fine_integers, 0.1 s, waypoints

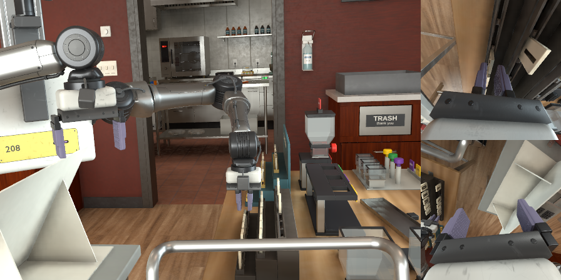R 552 45 357, 0 0 -100, 0 -100 0, 94. L 340 495 89, 0 0 -100, 57 82 0, 18. Base. Camera 1329 -110 508, -87 45 -19, 46 88 -5
55196,4548,35747,-31415,-3,0,9400,33999,49538,8911,9374,29947,-40,1791,0,0,0

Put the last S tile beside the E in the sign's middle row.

55198,4542,35748,-31415,-1,2,9400,33881,49610,7276,9352,29942,83,1791,-2,-1,1
